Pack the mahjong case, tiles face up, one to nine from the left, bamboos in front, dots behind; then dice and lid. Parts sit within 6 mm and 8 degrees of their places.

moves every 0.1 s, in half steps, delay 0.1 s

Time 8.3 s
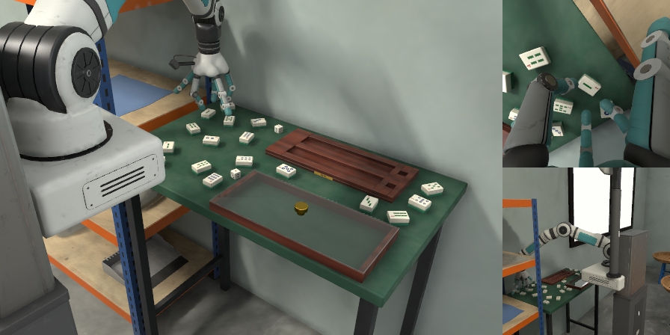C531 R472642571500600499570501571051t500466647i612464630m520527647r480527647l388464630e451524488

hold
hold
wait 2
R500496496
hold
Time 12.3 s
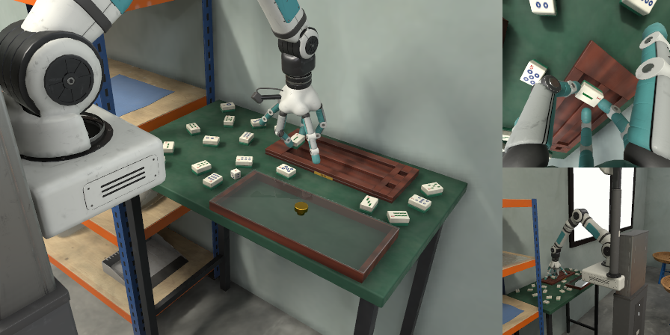C531 R531640515508599510583488555040t500472646i608465634m517523646r484522646l392465634e478502458

R500520500
R498516499
R497508497
R496502494499500502500
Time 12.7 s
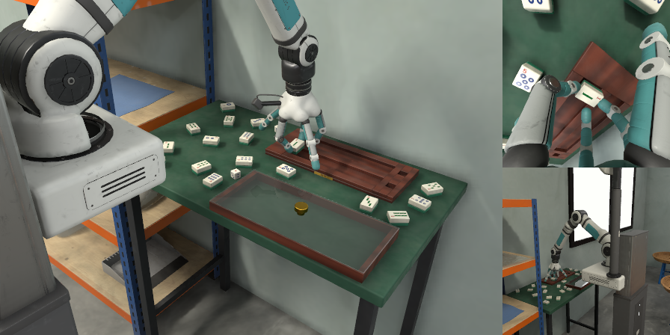C531 R530644515507599510582488555040t500472646i608465634m517523646r484522646l392465634e480504460

R500502496496500505500
R502506501492500508500t500501500
R500506504490500509500m500499500
R498504504490500507500t500499500m501500500
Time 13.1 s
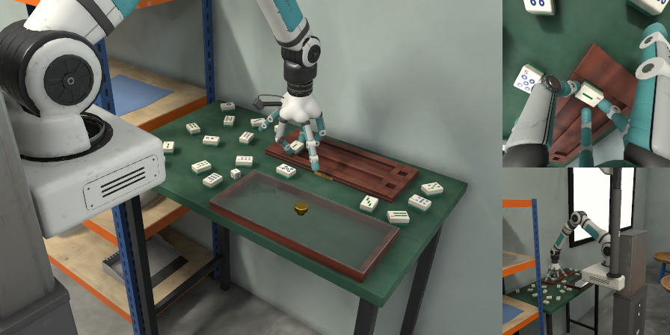C531 R530645515503600506583494556040t500472646i608465634m517523646r484522646l392465634e481506461

R499502502m501501500r499501500
Rt500498500
Rm501501500r499502500
Rt500496500m502502500r498503500
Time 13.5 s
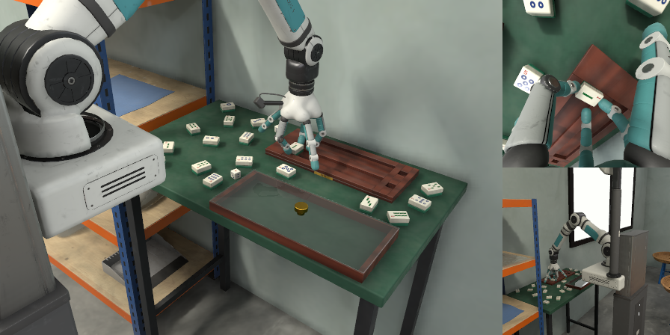C531 R530646516501600503583498556042t500471646i608465634m518524647r483523646l392465634e481509462

Rt500495500
hold
R499488497t500497501
R496472498500498500500
R473460501500490500500i502499498m500501500l498499498
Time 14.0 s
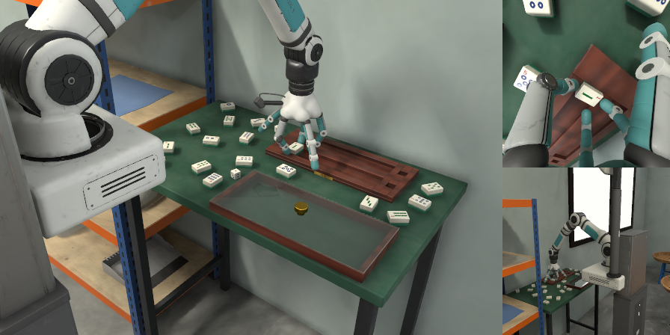C531 R530645516501600503583498556049t500467646i608465634m519526647r482525646l392465634e481508462

R431458503500478500500t500501500i503499497r499501501l497499497
R398464503498472499500i504499497l496499497
R380476504498470499500i503499497r499501501l497499497
R375488506497472501500r499501500l498499498
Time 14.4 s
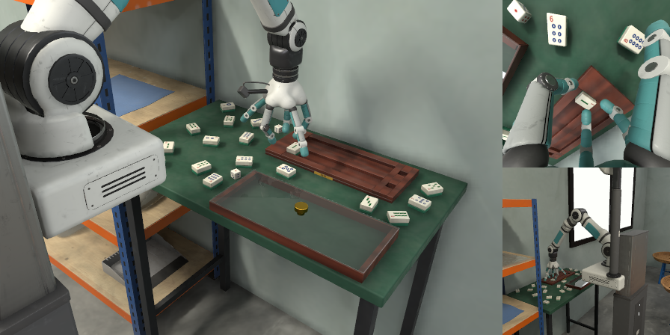C531 R517637517501600503575497566050t500467646i611464631m519527647r481526646l389464631e473500461

R375496506499474502500
R375498506499474502500i504499496
R373498505499472502500i504499496
R373500505499472502500
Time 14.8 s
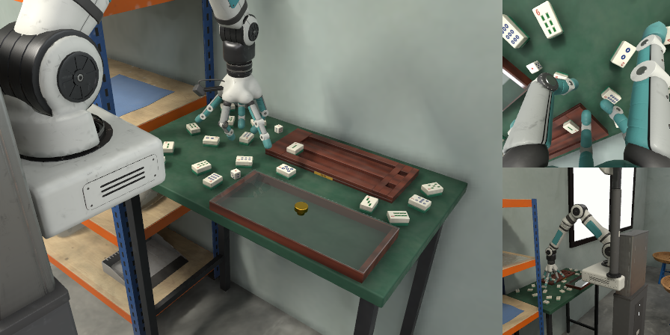C531 R491636518501600502560498580050t500467646i609465633m519527647r480527646l388463629e460493462

R373502505499474502500i504499496
R378508505499474502500i504499496
R384516506499472502500
R407522503499474502500
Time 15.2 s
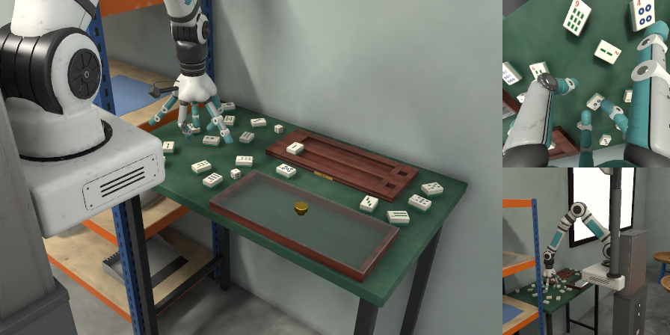C531 R464637520501600501543499590050t500467646i610465632m519527647r480527646l388463629e447490464

R443526501499480502500
R477522498499488502500
R494510499
R499502497
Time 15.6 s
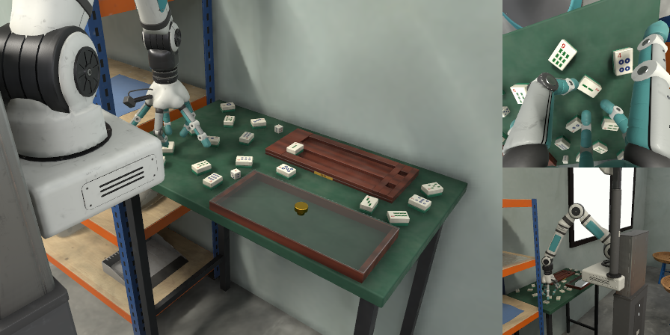C531 R450642521500600500528500596050t500467646i610465632m519527647r480527646l388463629e441493468

hold
hold
R501510498
R501522498
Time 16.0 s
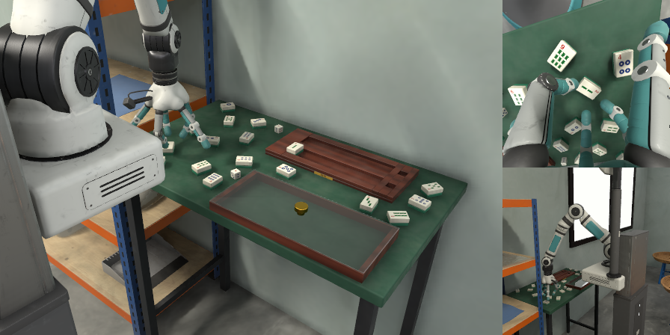C531 R450643521500600500528500596050t500467646i610465632m519527647r480527646l388463629e441493468

R501524498
R501518498t500501500i503499497m499498500r501499500
R502510496t500504500m497496500r503496500
R501502498t500504500m497496500
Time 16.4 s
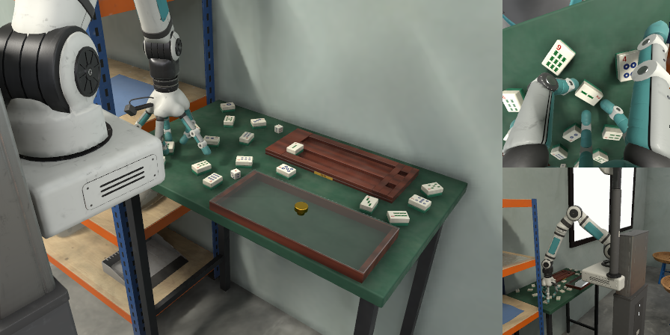C531 R450647521500600500528500596050t500467646i610465632m519527647r480527646l388463629e441496471

Rt500504500m497496500r503496500
Rt500501500m499498500r501499500
Rt500501499i502499498m499498499l502501502
R501496498t500502500i501499499r500499500l503501503
R502480496500502500500m499498499l504502504
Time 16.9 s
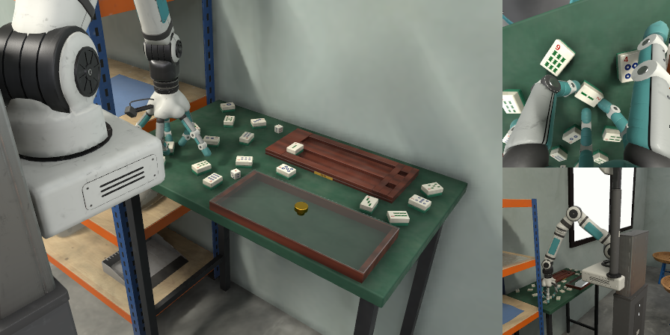C531 R450648521500600500528500596041t500471646i609465633m516523647r483523646l388463630e442496471

R506462496503504499500t500502500
R536446494503512499500t500502499r501499500l503501502
R568442489503522499500
R596452485503526497500
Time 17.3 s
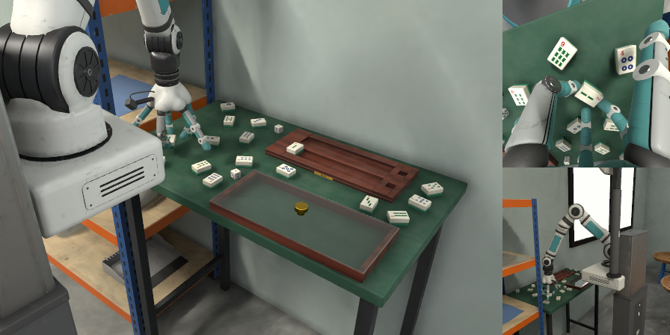C531 R453641520500600501532499595040t500472647i610464632m516523647r484522646l392465634e442492467

R609468485503526497500i499500500
R616482483503524497500
R618490484503524497500
R619496482503524497500
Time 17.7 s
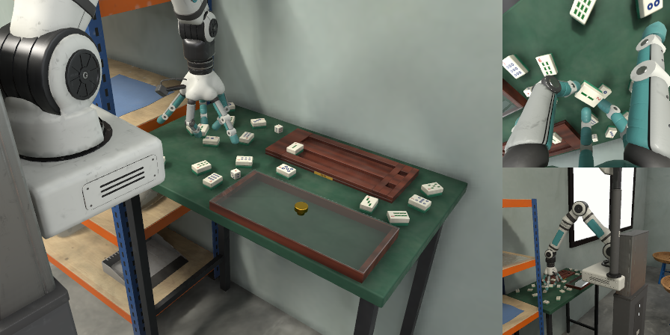C531 R475634518502600504549496587039t500472646i607465634m516523647r484522646l393465634e452489460

R619496482503522497500
R619498482503522497500
R618498484505524498500
R618502484505524498500
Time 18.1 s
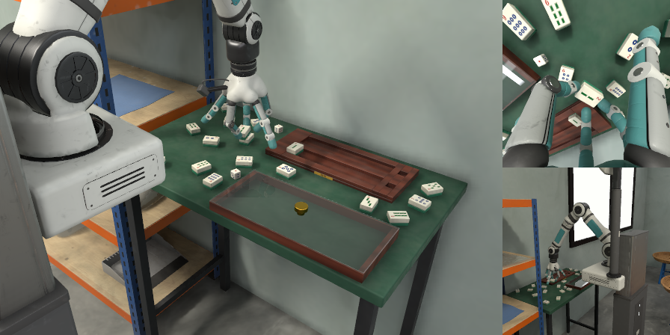C531 R501634515504600506563493577039t500472646i605466636m516523647r484522646l393465634e463491458

R618502484503524497500
R614508485505526498500
R603516484505526498500
R571522488505520498500
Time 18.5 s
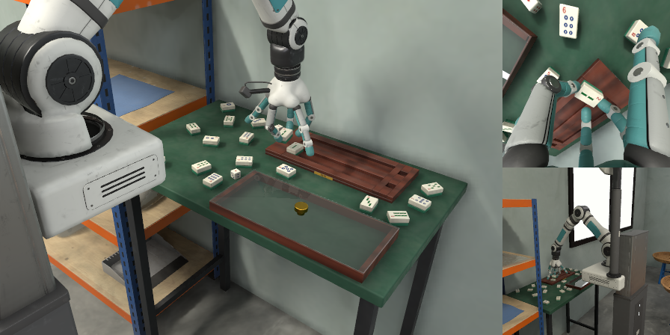C531 R526635512505600508576491564039t500472646i605466636m516523647r484522646l393465634e475497456

R536522494503514497500
R512514497
hold
hold
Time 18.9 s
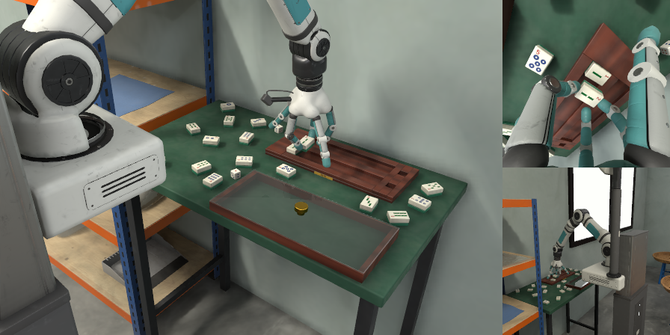C531 R536639511507599510583489555039t500472646i605466636m516523647r484522646l393465634e481503456

hold
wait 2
R498498499
hold
hold
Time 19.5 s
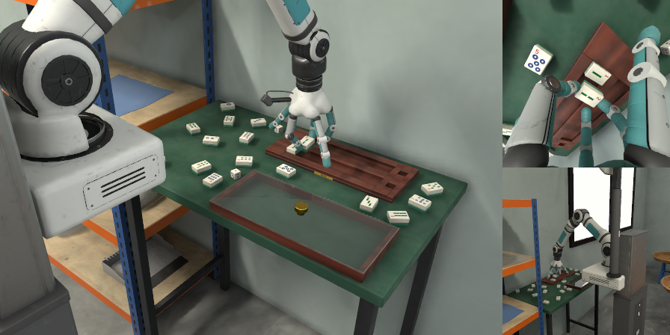C531 R536639511508599510583488555039t500472646i605466636m516523647r484522646l393465634e481503456

hold
R498510499
R498520499
R498522499500498500500
R498514499
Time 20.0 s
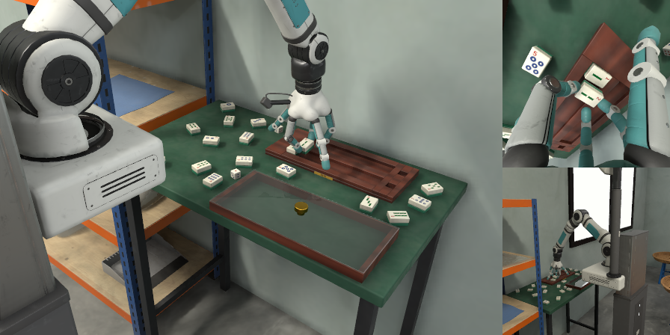C531 R536642511507599510583488555039t500472646i605466636m516523647r484522646l393465634e482504457

R497508497
R496502494499500502500
R500502496493500506500
R504506502487500510500i504499497m499499500
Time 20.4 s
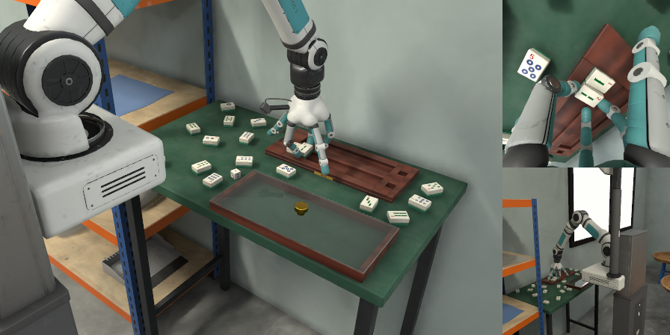C531 R535644511507599509582489556039t500472646i605466636m516523647r484522646l393465634e482505458

R500508504487500510500t500501500i501500499m500499500
R499504506490500509500t500499500i499500500m500499500
Ri499500501m500500499r499501500
Rt500498500i497501502m501501500
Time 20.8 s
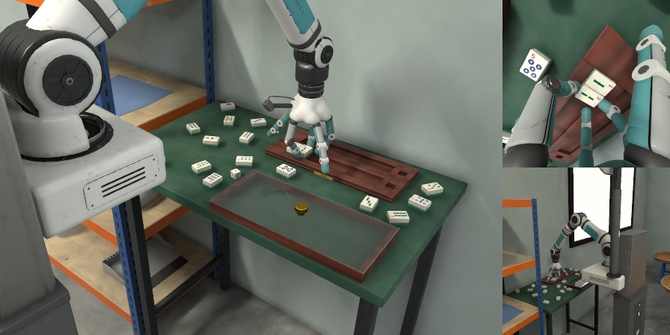C531 R536646512501600501583499556040t500472646i605466636m517523647r484522646l393465634e484510461

Rr499502500
Rt500496500i498501502m503503500r498503500
Rt500496500m504505500r498504500
Rm504505500r498503500
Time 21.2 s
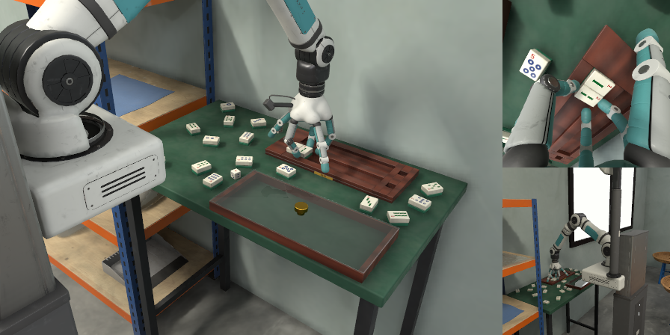C531 R535646512500600500583500556043t500469646i603466638m517524646r483523646l393465634e484510461

Ri502499499m502502500
R499490497
R499474497m500499500
R511462479i505499496r499501500l498499498
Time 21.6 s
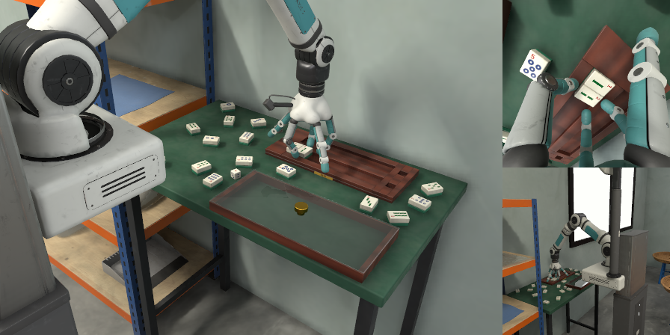C531 R535645512500600500583500556050t500466646i604466637m520528646r481526646l393465634e484510461

R530460446500496500500i506499495l496499497
R548468416i505499496l495499497
R556480402500496500500i504499496l496499497
R558492399500496500500
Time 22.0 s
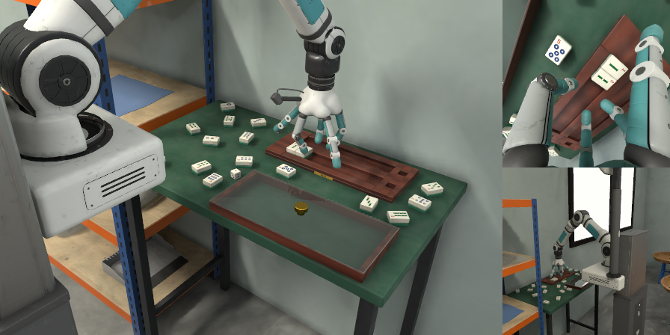C531 R541638502500600500582500558051t500466646i607465635m520527646r481527646l389464631e485504454

R558498399500494500500i504499497
R556500398l498499498
R556500398498496499500i504498496
R555504400498496499500i504498496
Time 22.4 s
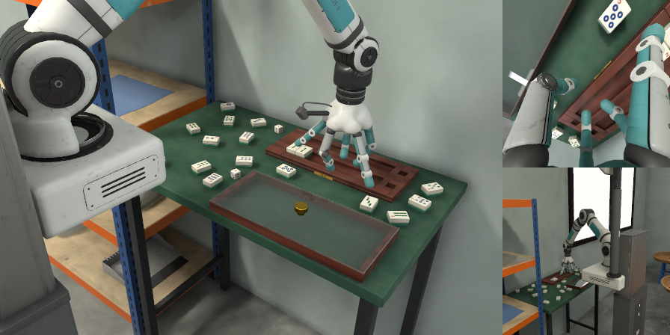C531 R553637481500600501580500560051t500466646i608465634m520527646r480527646l389464631e491503443

R553514405500496500500
R542522424500496500500
R525524454i504499496
R511518481499498497500
